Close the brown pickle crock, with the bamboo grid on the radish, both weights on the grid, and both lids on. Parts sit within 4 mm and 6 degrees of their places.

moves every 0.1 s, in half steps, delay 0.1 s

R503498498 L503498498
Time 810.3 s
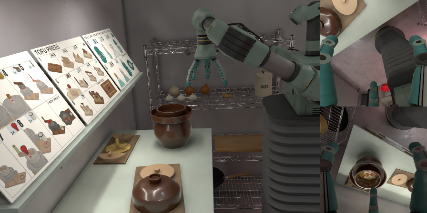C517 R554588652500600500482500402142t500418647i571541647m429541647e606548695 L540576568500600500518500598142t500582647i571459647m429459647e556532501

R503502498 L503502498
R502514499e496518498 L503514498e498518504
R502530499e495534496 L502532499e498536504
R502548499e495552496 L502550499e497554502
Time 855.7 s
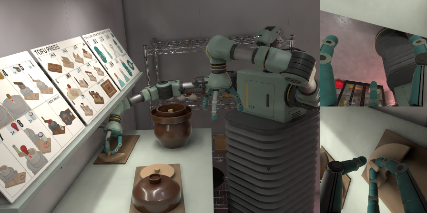C517 R424663608484573433517569571019t500475647i513506648m488506648e498609676 L548600545500600500443500582142t500582647i571459647m429459647e608556509

R518478497497502502500 L590462477500492500500
R528480497494504502500 L616452471500482500500
R541480492492504503500 L635444466500474500500
R556478488490504503500e512486556 L636444468500470500500e573490480
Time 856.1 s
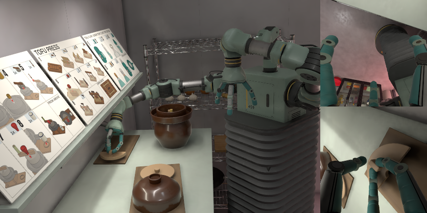C517 R427660608482571432517570569019t500475647i513506648m488506648e499608681 L564594540500600500438500578142t500582647i571459647m429459647e619554505

R574476479492504503500 L618452471500478500500e600488480
R590476473494504502500 L595462476
R595474466498502501500 L558476484
R594474465502500499500 L528488494
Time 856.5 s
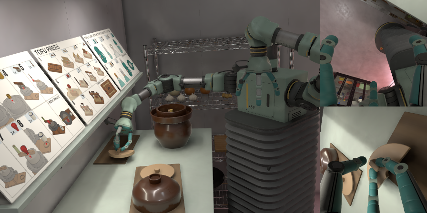C517 R442656603479568429518574565019t500475647i513506648m488506648e502602695 L585585536499600500429500570142t500582647i571459647m429459647e641551500

R585476464505500496500
R580476463508498497500
R575472464508498497500
R572464466507496500500
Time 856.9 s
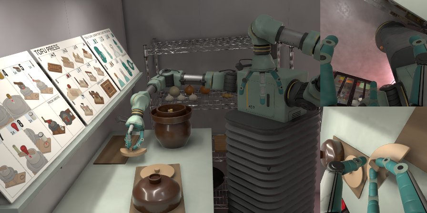C517 R454653598480570432519571568019t500475647i513506648m488506648e503597696 L585585535500600500429500570142t500582647i571459647m429459647e641551500

R564454472506496498500
R558442477502494499500
R552426486499492498500
R552414496497490500500
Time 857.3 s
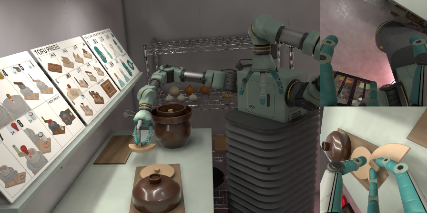C517 R465645593483572433517569570019t500475647i513506648m488506648e504591696 L585585535500600500429500570142t500582647i571459647m429459647e641551500

R560404510498488501500
R568400521500486500500e522460533
R571396532500486500500
R570396537500486500500
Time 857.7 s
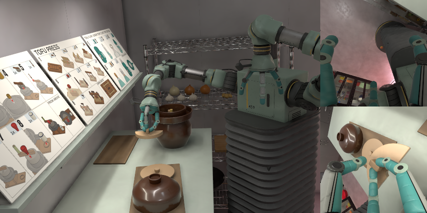C517 R476629595487572431512570570019t500475647i513506648m488506648e507585701 L585585535500600500429500570142t500582647i571459647m429459647e641551500

R562406536500488500500
R551418532500490500500
R535438524499492498500
R525452516499494498500
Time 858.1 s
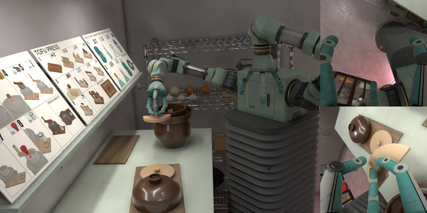C517 R487612601492571430507570571019t500475647i513506648m488506648e512580709 L585585535500600500429500570142t500582647i571459647m429459647e641551500

R516472511
hold
hold
hold
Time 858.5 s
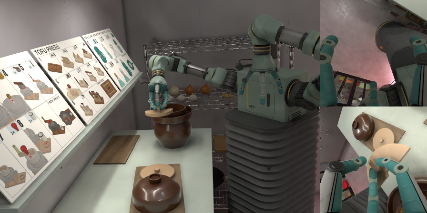C517 R488609602494571430506570571019t500475647i513506648m488506648e513580710 L585585535500600500429500570142t500582647i571459647m429459647e641551500

hold
hold
R502498499 L506496501
R502500499 L507496500
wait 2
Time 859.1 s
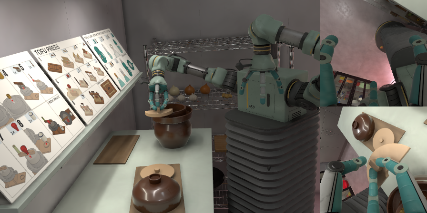C517 R488609602494571430506570571019t500475647i513506648m488506648e513580710 L586585535500600500429500570142t500582647i571459647m429459647e641551500

R503496500
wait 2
B501502498
B504509491
B509518481
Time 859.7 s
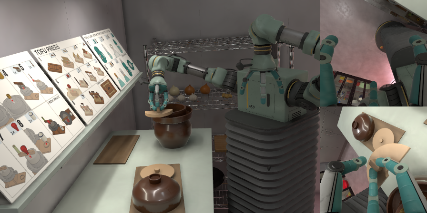C517 R488610602494571430506570571019t500475647i513506648m488506648e513580710 L586585535500600500429500570142t500582647i571459647m429459647e641551500

R505496494501500502500 B514528470
B519537461
B524545453
B528551446
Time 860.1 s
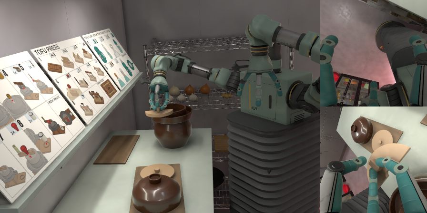C517 R488610602488571431511570570019t500475647i513506648m488506648e522579706 L580585527500600500435500576142t500582647i571459647m429459647e633551487

B530556441
R500496503 B532559437
B533560435
B534560434
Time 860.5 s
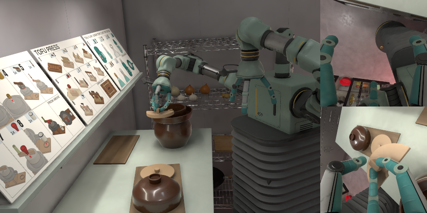C517 R488610599477571434523570567019t500475647i513506648m488506648e539580697 L566585510500600500448500586142t500582647i571459647m429459647e611551463

B533560436
B531557439
B528552444
B524546451
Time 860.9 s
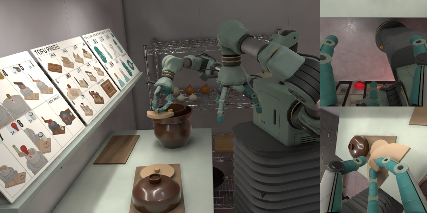C517 R488610597465571439535570562019t500475647i513506648m488506648e556580684 L548585495500600500465500594142t500582647i571459647m429459647e583551440

B520539459
B516531467
B511522477
B506512488
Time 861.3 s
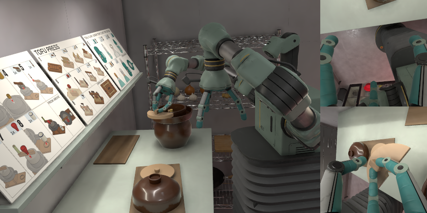C517 R487609596457571445543570557019t500475647i513506648m488506648e566580674 L534585487500600500477500597142t500582647i571459647m429459647e562551428

hold
hold
hold
hold
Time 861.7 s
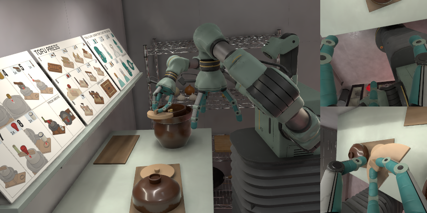C517 R487609596456571445544570556019t500475647i513506648m488506648e568580672 L532585486500600500480500598142t500582647i571459647m429459647e559551426

hold
hold
hold
hold
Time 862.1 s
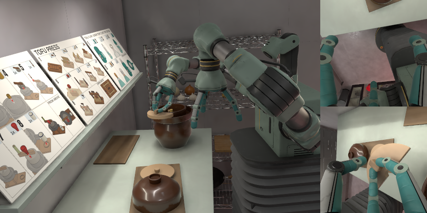C517 R487610596456571445544570556019t500475647i513506648m488506648e567580672 L532585486500600500480500598142t500582647i571459647m429459647e559551426

hold
R510494510500494500500
R516490521501488502500
R522490539502480499500
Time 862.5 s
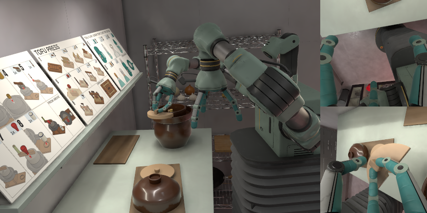C517 R488609596457571445543570557019t500475647i513506648m488506648e568580672 L532585486500600500480500598142t500582647i571459647m429459647e559551426

R523488550502472499500
R527490560502464499500
R530490563500460500500
R532490566501458502500
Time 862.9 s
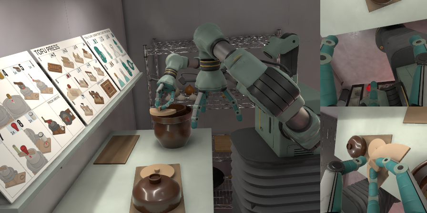C517 R492608606468572438532569564019t500475647i513506648m488506648e572583675 L532585486500600500480500598142t500582647i571459647m429459647e559551426

R532490566501458502500
R530494567503456500500
R530498567503456500500
R530502567503456500500
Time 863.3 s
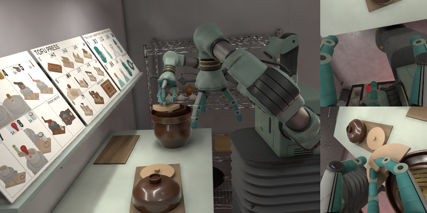C517 R497607617482572433516569570019t500475647i513506648m488506648e573584675 L532585486500600500480500598142t500582647i571459647m429459647e559551426

R532504566503458500500
R531508564503458500500
R527510560503462500500e480482487
R521514544503470500500
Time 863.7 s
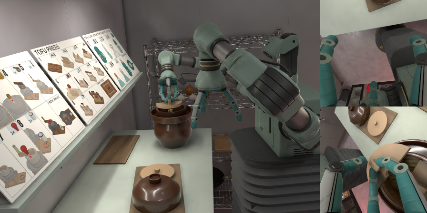C517 R503609629500572431497569572019t500475647i513506648m488506648e571584674 L532585486500600500480500598142t500582647i571459647m429459647e559551426

R516516528503480500500
R510514513
hold
hold
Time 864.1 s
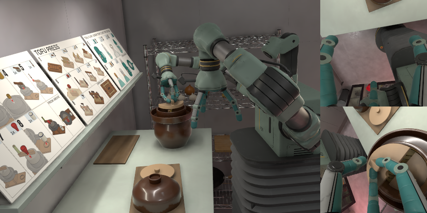C517 R506612636509573432486568572019t500475647i513506648m488506648e570583674 L532585486500600500480500598142t500582647i571459647m429459647e559551426

hold
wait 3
R502494496500498500500
hold
hold
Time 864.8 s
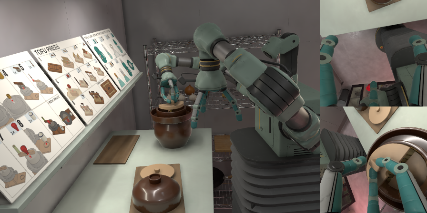C517 R506612636510573433486568572019t500475647i513506648m488506648e569583673 L532585486500600500480500598142t500582647i571459647m429459647e559551426

R503496498
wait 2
R503500498
R503506498500500503500
R503514498
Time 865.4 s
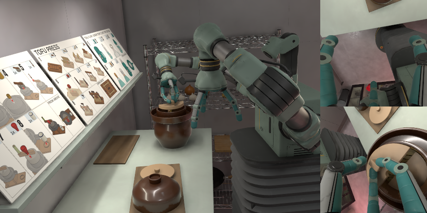C517 R506612636510573433486568572019t500475647i513506648m488506648e569583673 L532585486500600500480500598142t500582647i571459647m429459647e559551426

R503520498
R503528498
R502536499
R502544499
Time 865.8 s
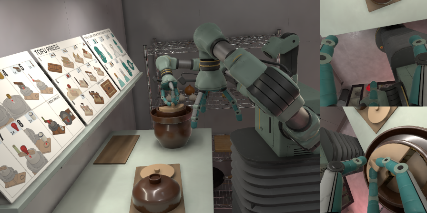C517 R506617636509573432485568572019t500475647i513506648m488506648e570585674 L532585486500600500480500598142t500582647i571459647m429459647e559551426

R502546499
R503544498
R503538498
R503528498
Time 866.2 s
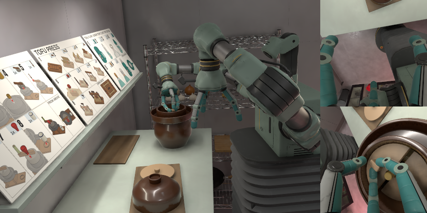C517 R505625636509573432485568572019t500475647i513506648m488506648e570588675 L532585486500600500480500598142t500582647i571459647m429459647e559551426

R502520499
hold
R502502499500500500500
hold
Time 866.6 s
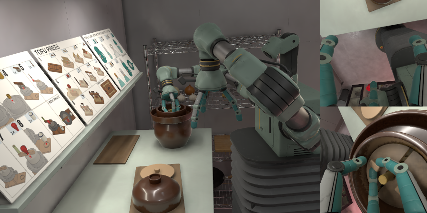C517 R505630636509573432485568572019t500475647i513506648m488506648e571590676 L532585486500600500480500598142t500582647i571459647m429459647e559551426

R503496498
hold
Ri498500499m501500499
Ri499500500m501500500
Rt500499500i500501500m500501500
R503498498t500497500i501501500m499501500
Rt500496500i502501499m498502499
Rt500495500i503502499m497502499
Rt500489500i515510498m485509499
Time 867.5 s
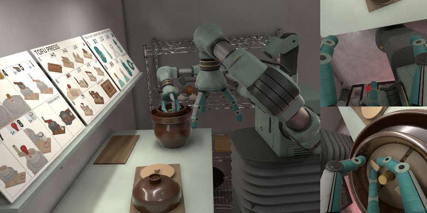C517 R505630636510573432485568571024t500473647i515507648m486507648e571590676 L532585486500600500480500598142t500582647i571459647m429459647e559551426

Rt500488500i516511499m484510500
Rt500493500i512508499
Rt500499500
Rm495504500
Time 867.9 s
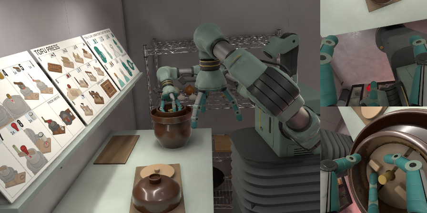C517 R505630636509573432485568571051t500463646i529516646m473514646e571590676 L532585486500600500480500598142t500582647i571459647m429459647e559551426

Rm495504500
R503494498i500501500m496505500
R503476498m496505501
R503456498
R502442496t500501500m499501500
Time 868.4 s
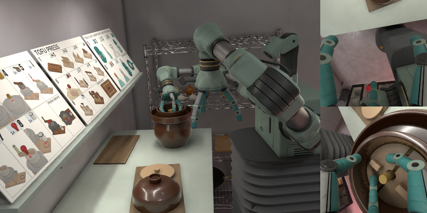C517 R506629636510573432485568572055t500464646i530518646m469518646e571590675 L532585486500600500480500598142t500582647i571459647m429459647e559551426

R502438493t500503499i496498499m504497499
R495438476501498502500t500507498i491495497m510493497
R488440454505494506500t500501500i501500500m501499500e476462481
R476440421511484514500
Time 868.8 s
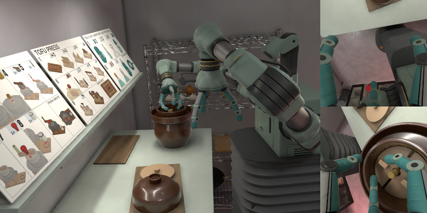C517 R505619635509573432485568572049t500467645i527516645m472517646e570586674 L532585486500600500480500598142t500582647i571459647m429459647e559551426

R468446391517474522500i505503502
R462464366523464530500
R459488356526458535500
R459518356530450537500
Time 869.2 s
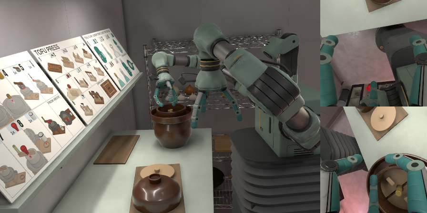C517 R500611618509580441467559574053t500466646i530518646m470518646e562578668 L532585486500600500479500598142t500582647i571459647m429459647e559551426

R460538360532446536500
R462558366534442535500e410470410
R463572370534438532500
R466584378536438528500
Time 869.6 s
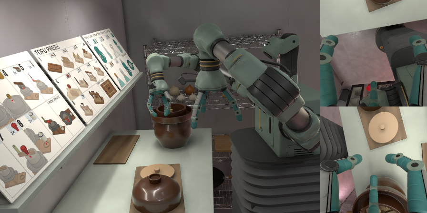C517 R492617594506592461433533567053t500466646i530518647m470518646e547572655 L532585486500600500480500598142t500582647i571459647m429459647e559551426

R468592384535438524500
R470602393533442518500
R472610403531444514500
R480616423527452510500
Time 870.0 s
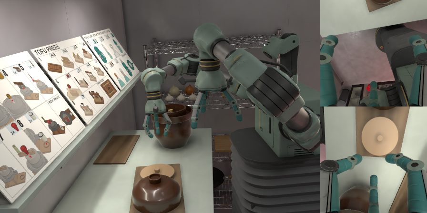C517 R486633573503599484409510540053t500466646i530518647m470518646e531571635 L532585486500600500480500598142t500582647i571459647m429459647e559551426

R486614441522462509500
R494598465514476505500
R498576481
R502544496501496502500
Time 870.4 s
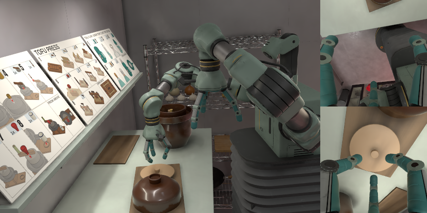C517 R482656561501600500401501516053t500466646i530518647m470518646e521580617 L532585486500600500480500598142t500582647i571459647m429459647e559551426

hold
hold
R501498502
hold
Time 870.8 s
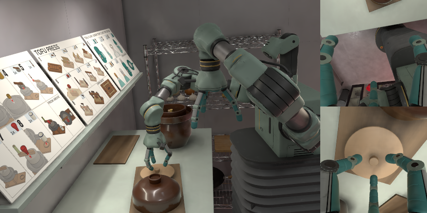C517 R482660561500600500401500515053t500466646i530518647m470518646e520581617 L532585486500600500480500598142t500582647i571459647m429459647e559551426

Rt500503500i496498500m503498500
R500506503t500504500i496497500
R499516506503500500500i496497500m504498500
R499522506t500504500i496497500m503498500
R502522503t500504500i496498500m503498500
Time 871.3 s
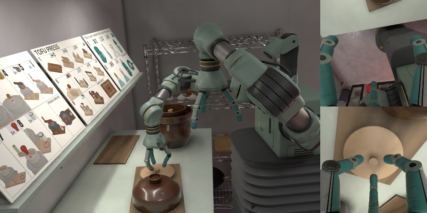C517 R481661561500600500401500515046t500469646i527515647m473516646e520582617 L532585486500600500480500598142t500582647i571459647m429459647e559551426

R501518502t500504500i496498500m503498500
R503512500t500504500i496498500m503498500
R501506502t500504500i496498500m503498500
Rt500504500i496498500m503498500
